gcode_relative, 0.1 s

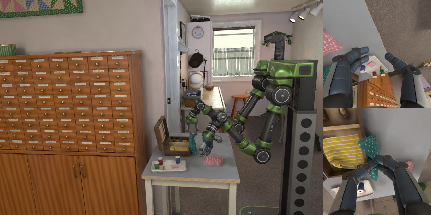R 583 -53 937, -12 0 -99, -99 0 12, 0, tips 0 -9 145, 12 4 147, -12 4 147. L 507 324 951, 26 0 -97, 49 86 13, 35, tips 0 27 145, 12 -25 146, -12 -25 147. Base. Camera 489 1822 1595, 17 -96 -23, -99 -16 -4

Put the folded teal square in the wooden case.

T1 G91 G1 X15.9 Y-0.4 Z-11.2 A0.0 B0.7 C0.0 S0.0
T2 G91 G1 X0.0 Y0.0 Z0.0 A0.0 B0.0 C0.0 S35.2
